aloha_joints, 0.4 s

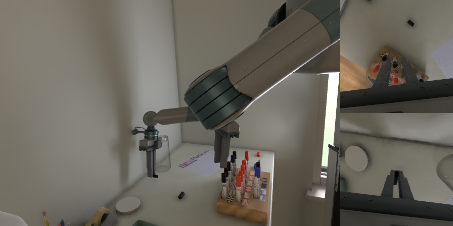R joints 35 1 -15 55 19 -84 32, 691 -124 61, 5 19 -98, -35 -92 -20, 13. L joints 60 17 -102 120 48 -88 130, 390 5 174, 10 -1 -99, 39 -92 5, 32. Torso joints 921. Base. Camera 476 742 530, 12 -97 -21, -99 -11 -8
[1.044, 0.304, -1.789, 2.088, 0.843, -1.535, 2.269, 0.25, 0.618, 0.012, -0.258, 0.955, 0.338, -1.463, 0.555, 0.10, 0.921, 0.000, 0.000, 0.000]

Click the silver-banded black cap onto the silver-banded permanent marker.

[1.147, 0.339, -1.971, 2.179, 0.261, -1.594, 2.280, 0.25, 0.538, -0.011, 0.002, 1.185, 0.722, -1.588, 0.484, 0.06, 0.921, 0.000, 0.000, 0.000]
